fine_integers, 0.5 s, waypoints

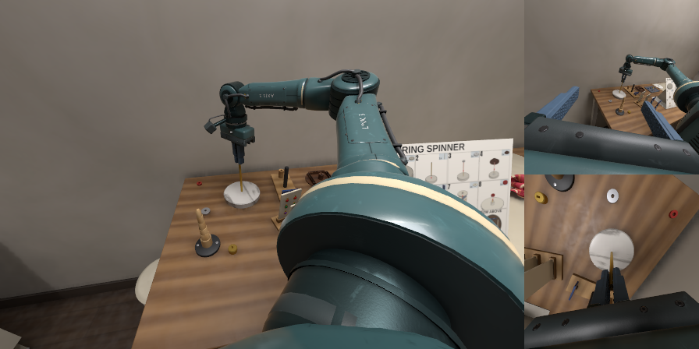R 458 -466 1026, 0 0 -100, 100 -8 0, 7. L 413 188 1266, 27 -95 -14, -96 -27 -3, 110. Base. Head -55 35. Camera 81 -72 1335, 48 -67 -57, -81 -58 0
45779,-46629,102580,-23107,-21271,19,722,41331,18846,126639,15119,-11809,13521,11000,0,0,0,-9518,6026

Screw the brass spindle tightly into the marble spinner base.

45853,-46558,102597,-30641,-6839,14,473,41335,18850,126634,15120,-11804,13515,11000,-5,15,-1,-9495,6009
